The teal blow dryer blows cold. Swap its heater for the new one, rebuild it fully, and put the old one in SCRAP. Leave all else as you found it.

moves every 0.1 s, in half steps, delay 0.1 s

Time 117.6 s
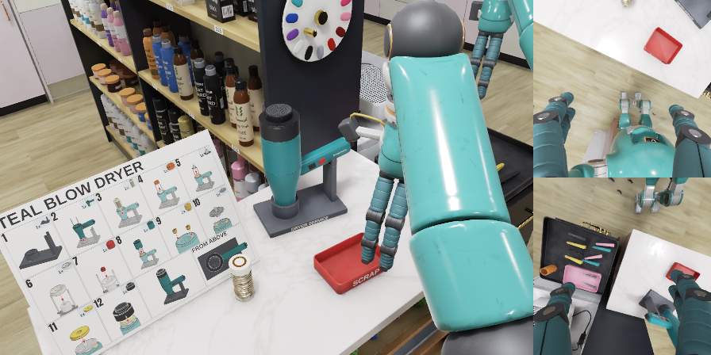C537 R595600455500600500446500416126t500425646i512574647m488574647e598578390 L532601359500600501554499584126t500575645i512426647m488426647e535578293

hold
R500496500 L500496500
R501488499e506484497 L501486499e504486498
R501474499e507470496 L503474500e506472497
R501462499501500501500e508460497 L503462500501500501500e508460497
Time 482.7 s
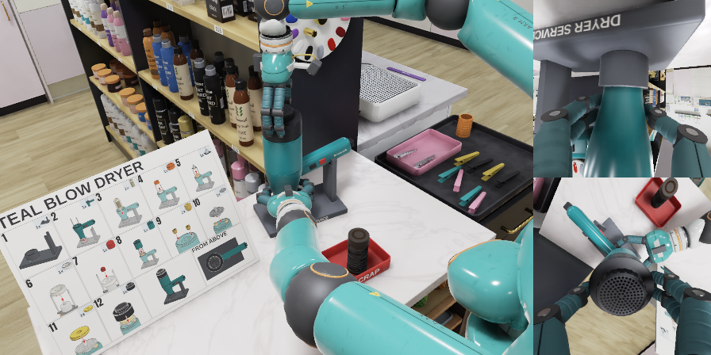C537 R497616453500600500463500407075t500452645i512545647m488544647e571561445 L494662454491534594400500490051t500534645i512468647m488464647e506609333

R500500500498620499500e499486493
R500500500498610499500
R500500500500570500500
R501500498500526500500
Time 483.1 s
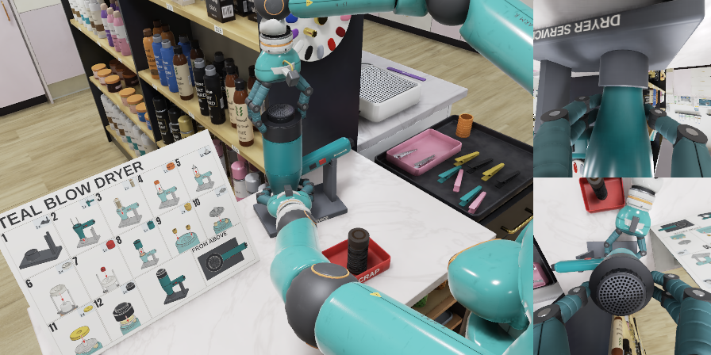C537 R496616453500600500405500469075t500452645i512545647m488544647e571558444 L494662454491534594400500490051t500534645i512468647m488464647e506609332

hold
hold
Rt500523497i500481498m500481497
R502500501t500508500i500494500m500493500
R502500501501498498500t500499500i500501500m500501500
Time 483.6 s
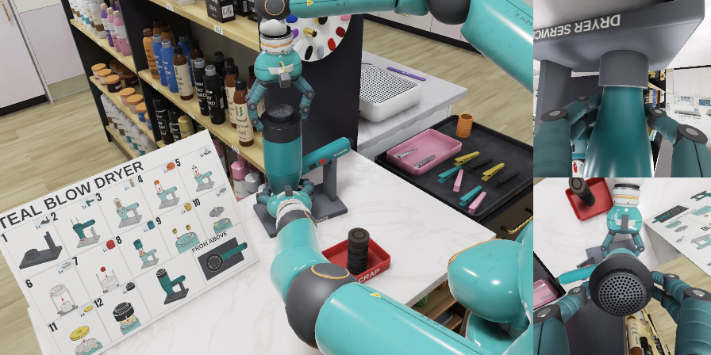C537 R497616453499600500402500480075t500452645i512545647m488544647e572558444 L494662454491534594400500490051t500534645i512468647m488464647e506609332

R503500499501490498500t500498500i500502500m500502500
R501500498501450498500t500497500i500503500m500503500
R500500500501408498500t500496500i500504500m500504500
R500500500502388501500i500505500m500506500
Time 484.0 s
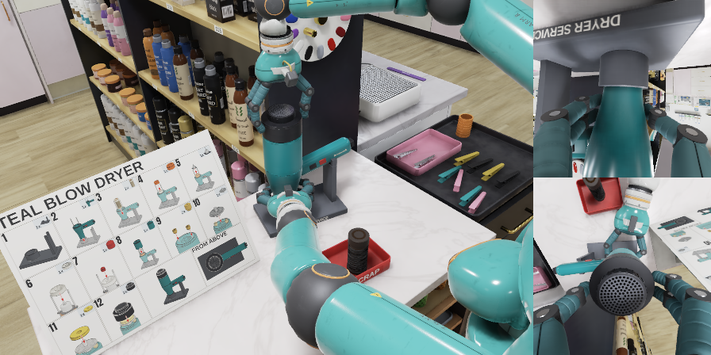C537 R497616453500600500407500464081t500449645i512548647m488547647e572559444 L494662454491534594400500490051t500534645i512468647m488464647e506609333

R500500500502384501500t500499500i500503500m500504500
R500500500502384501500 Lt500473492i500521494
R500500500503384499500
R502500501503384499500
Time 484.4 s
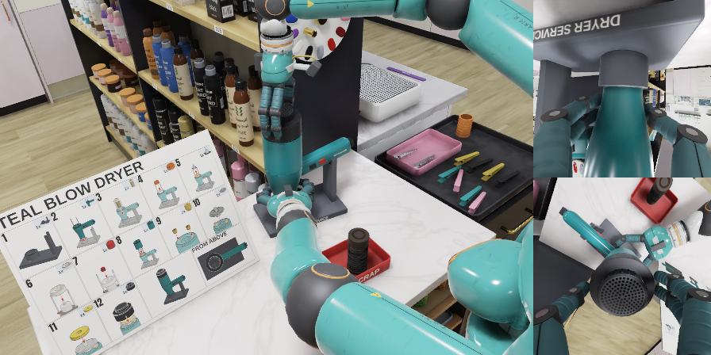C537 R497616453500600500475500403087t500447645i512551647m488552647e572561445 L494662454491534594400500490051t500534645i512468647m488464647e506609332

R501500498503384499500
R501500498501384498500e497504501
R500500500500384500500
R498500499502382501500
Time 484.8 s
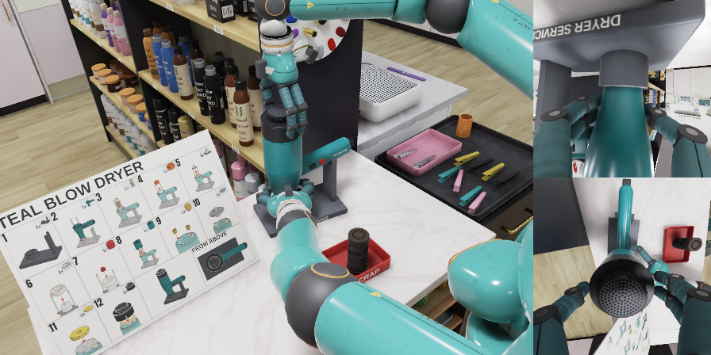C537 R497616453501600500548500412087t500447645i512551647m488552647e572563445 L494662454491534594400500490051t500534645i512468646m488465647e506609333

R500498500502384501500
R500500500503384499500
R500500500503384499500
R501500498501382498500e500500500
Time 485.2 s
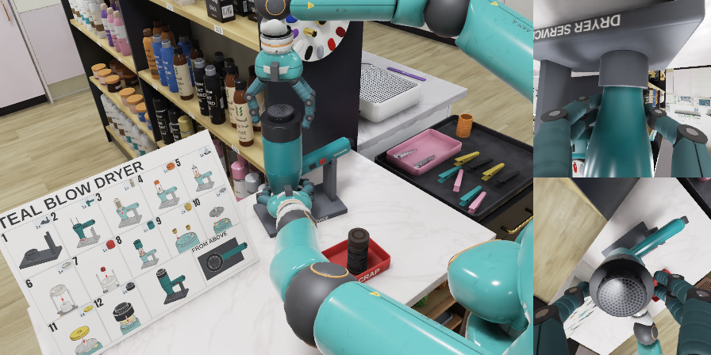C537 R497616453500600500600500491087t500447645i512551647m488552647e572564446 L494662454491534594400500490051t500534645i512468646m488465647e506609333

R501498498500382500500
R500500500502384501500
R500500500502384501500
R500500500503384499500
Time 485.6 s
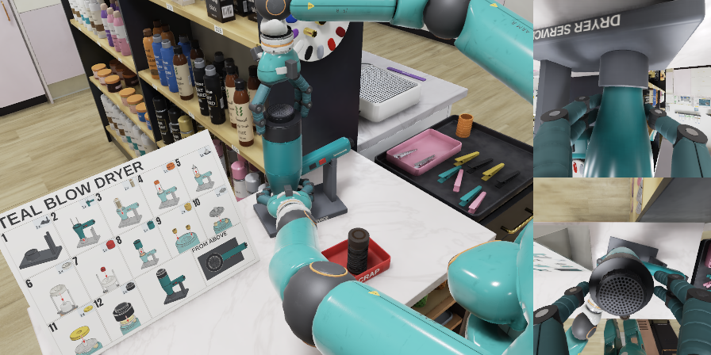C537 R497616453500600500571500570087t500447645i512551647m488552647e572565446 L494662454491534594400500490051t500534645i512468646m488465647e506608333

R500500500503384499500
R500500500501384498500
R500500500500384500500
R500500500502382501500
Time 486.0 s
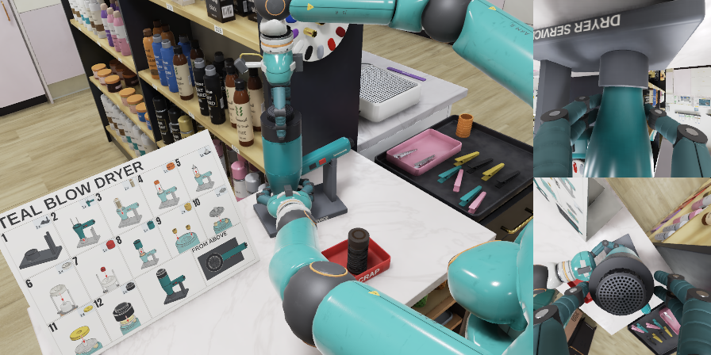C537 R497616453501600500493500600087t500447645i512551647m488552647e571567447 L494662454491534594400500490051t500534645i512468646m488465647e506608333

R501500498502382501500e500498500
R501500498503384499500
R500498500503392499500
R500502500501432498500
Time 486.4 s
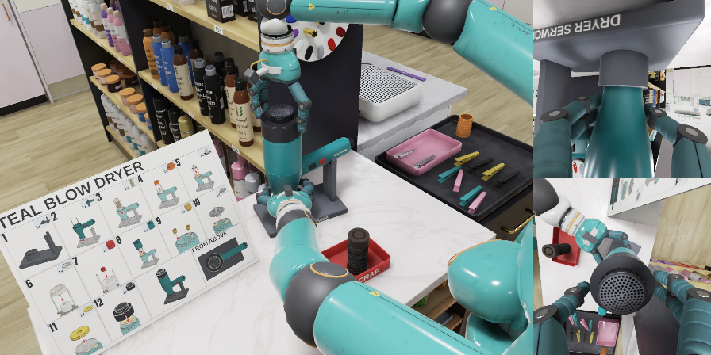C537 R497616453500600501419500559087t500447645i512551647m488552647e572567447 L494662454491534594400500490051t500534645i512468646m488465647e506608333

R500500500500474500500
hold
hold
R498500499500502500500t500506500i500496500m500496500
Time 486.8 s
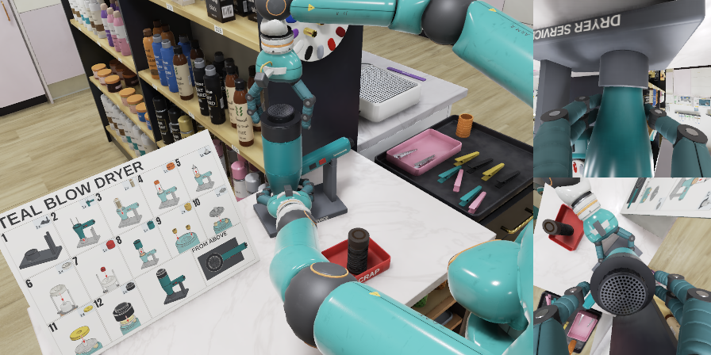C537 R497616453500600500409500541087t500447645i512551647m488552647e571568447 L494662454491534594400500490051t500534645i512468646m488465647e506609333

Rt500514500i500488500m500488500
R501498498500502500500i500488500m500488500
R501498498t500497500i500500499m500501500
R500498500500502500500t500502500i500498500m500498500
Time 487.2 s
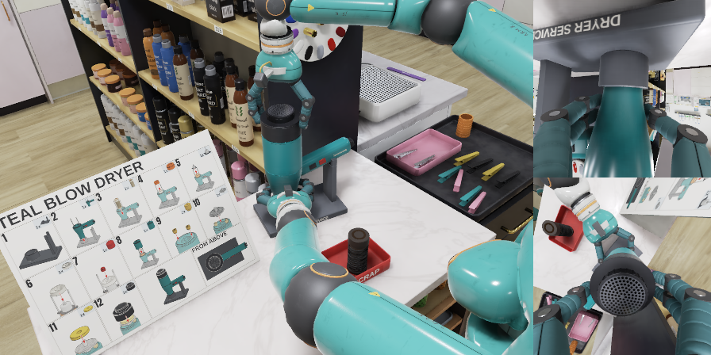C537 R497616453500600500409500542077t500452646i512547647m488547647e571568447 L494662454491534594400500490051t500534645i512468646m488465647e506609333

R498500499500508500500t500507500i500495500m500495500
R498500499500544500500t500512500i500492500m500492500
R500500500498582499500
R501500498497600501500t500512499i500490500m500490500
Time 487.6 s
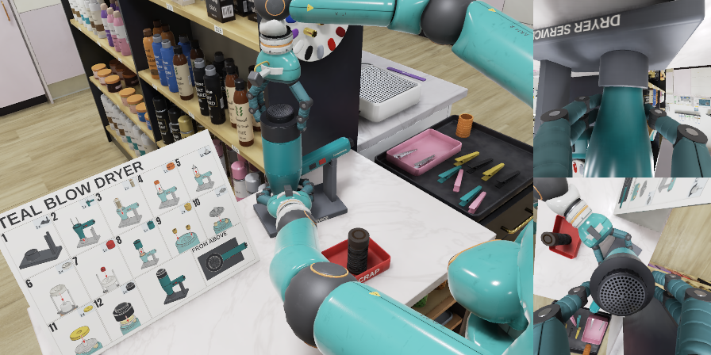C537 R497616453500600500421500561077t500452646i512547646m488547647e571568447 L494662454491534594400500490051t500534645i512468646m488465647e506609333

R501500498499602502500
R500500500500602500500
R500500500498602499500
R501500498497604501500e501490498
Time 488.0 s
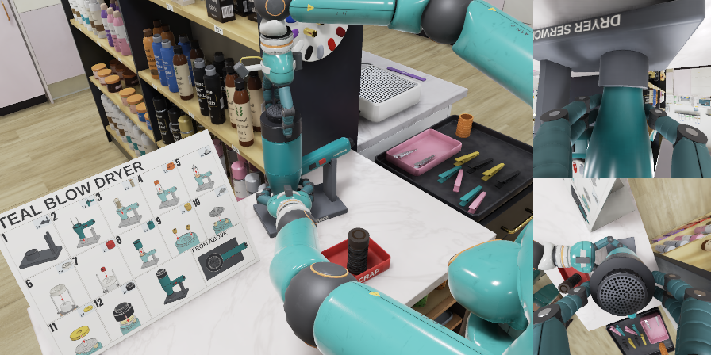C537 R497616453500600500485500599076t500452646i512546647m488546647e571567447 L494662454491534594400500490051t500534645i512468646m488465647e506609333

R501500498497604501500
R500500500498602499500
R500500500498602499500
R501500498499604502500
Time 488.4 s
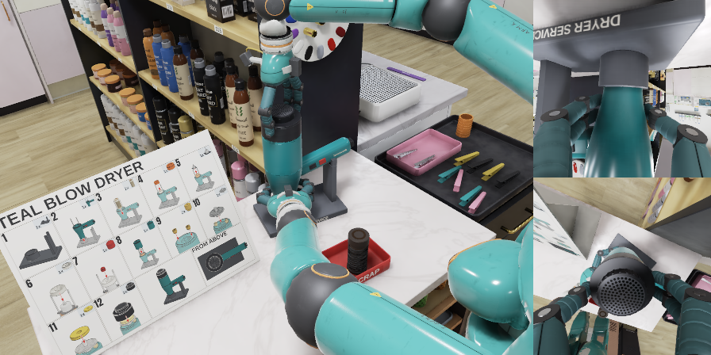C537 R497617453501600500557500582076t500452646i512546647m488546647e571566446 L494662454491534594400500490051t500534645i512468646m488465647e506609333

R501500498499604502500
R500500500498602499500
R500500500498596499500e499490497
R500500500500560500500
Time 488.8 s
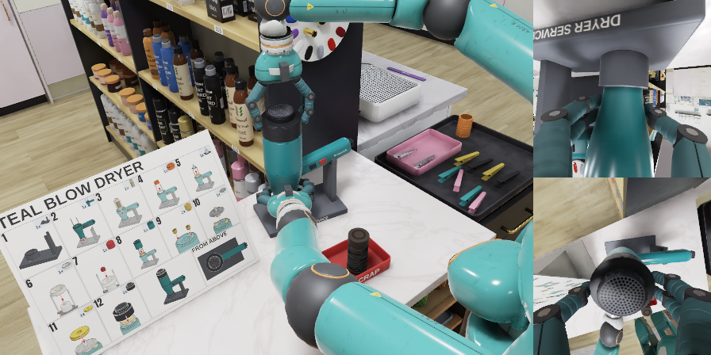C537 R497617453500600500596500528076t500452646i512546647m488546647e571565446 L494662454491534594400500490051t500534645i512468646m488465647e506609333

R500498500500522500500
hold
R501500498500502500500
hold
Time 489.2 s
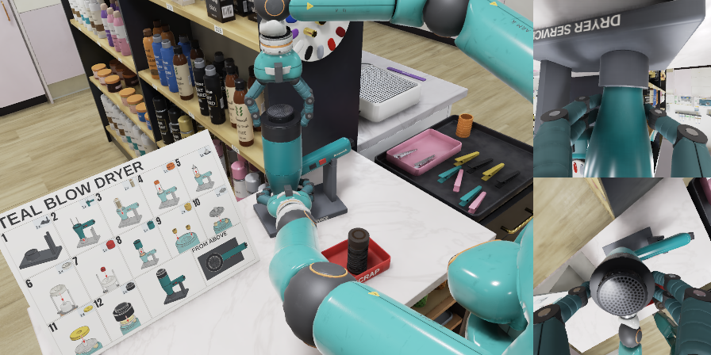C537 R497617453500600500600500502076t500452645i512546647m488546647e571564446 L494662454491534594400500491051t500534645i512468646m488465647e506609333

hold
Rt500509500i500493500m500493500 Lt500479495i500516496m500518496
R500498500t500503500i500498500m500498500 Lt500493499i500506499m500506499
Rt500499500i500501500m500501500 Lt500501500i500499500m500499500
Rt500498500i500502500m500502500 Lt500502500i500498500m500498500
Rt500497500i500503500m500503500 Lt500503500i500497500m500497500
R500498500t500496500i500504500m500505500 L499500497t500503500i500496500m500496500
R500490500t500492500i500509500m500508500 L502498486t500511500i500487500m500489500
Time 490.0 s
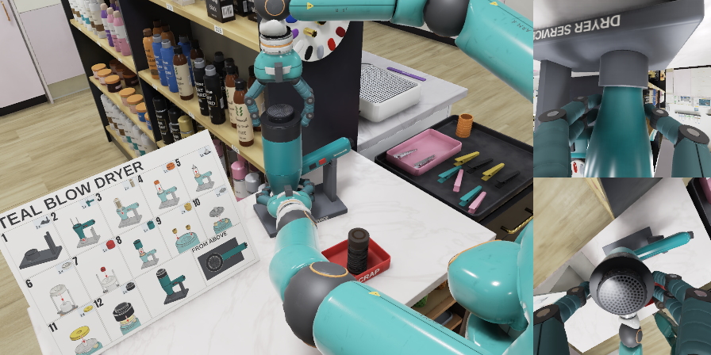C537 R497616453500600500600500502080t500450646i512548647m488548647e571564446 L494662454491534594400500490056t500537645i512466647m488462647e506608333

R500476500t500494500m500507500 L504496469t500514500i500485500m500488500
R501454498i500505500 L504492443t500511500m500492500
R504436495 L506486422
R525434480 L506474412
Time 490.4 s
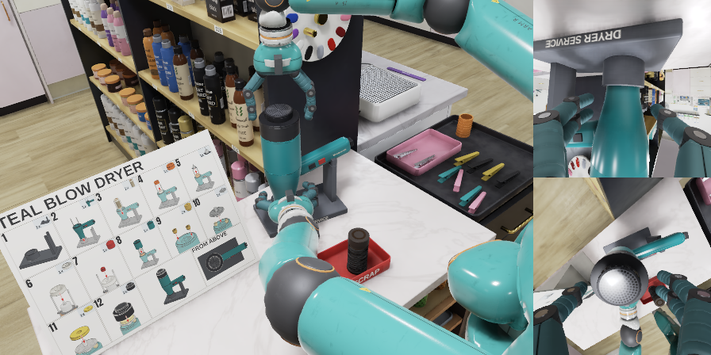C537 R497611453500600500600500501096t500443646i512556647m488556647e571562445 L495661447491534594400500490082t500550646i512452647m488451647e499602329

R549444466 L508468412e449430451
R563462457 L509466426
R567480454 L508468445
R558492459 L504476463
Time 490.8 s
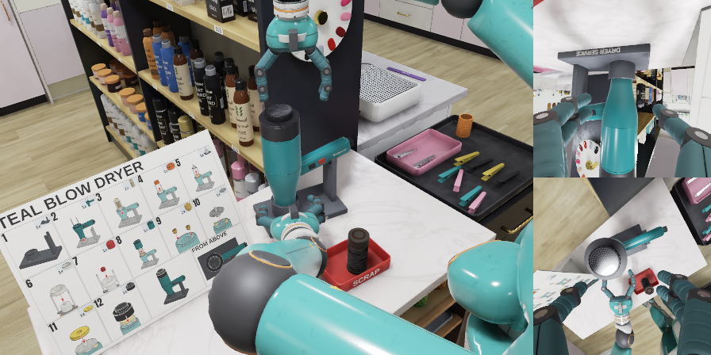C537 R506599447500600501600500502097t500442646i512556647m488556647e579556447 L497655429490534594401500490085t500551646i512450647m488450647e488587319

R546494467 L501484477
R531496476 L500492489
R519498484
R509500493
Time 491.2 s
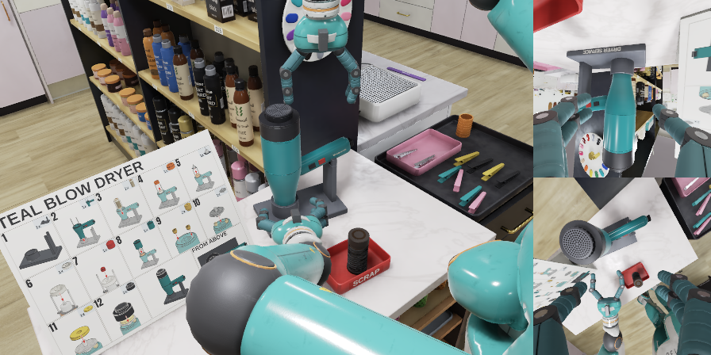C537 R516598439500600501600500502097t500442646i512556647m488556647e589555449 L497651423491534594400500490085t500551646i512450647m488450647e485583315

R503500499
hold
hold
hold
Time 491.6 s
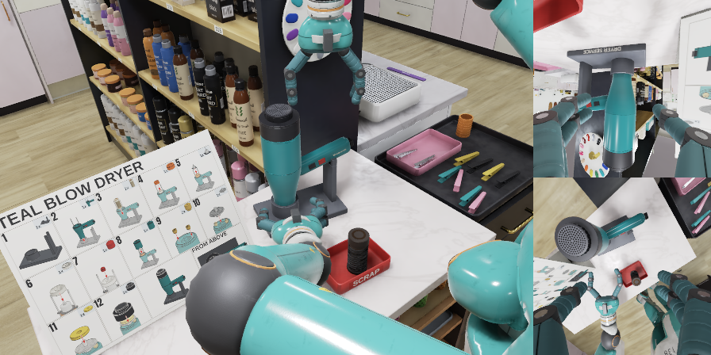C537 R517598439500600500600500501097t500442646i512556647m488556647e590555450 L497651423491534594400500490085t500551646i512450647m488450647e485583315

hold
hold
hold
hold
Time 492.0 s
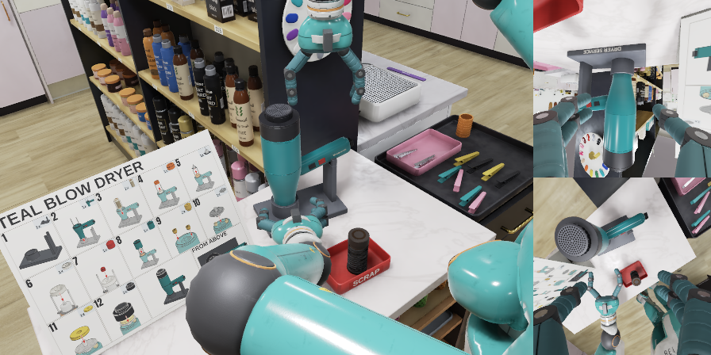C537 R517598439500600500600500502097t500442646i512556647m488556647e590555450 L497651423491534594400500490085t500551646i512450647m488450647e485583315

hold
hold
hold
hold
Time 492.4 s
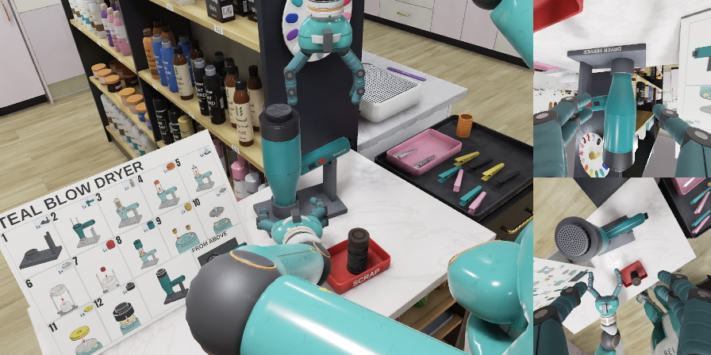C537 R517598439500600500600500502097t500442646i512556647m488556647e590555450 L497651423491534594400500490085t500551646i512450647m488450647e485583315

done
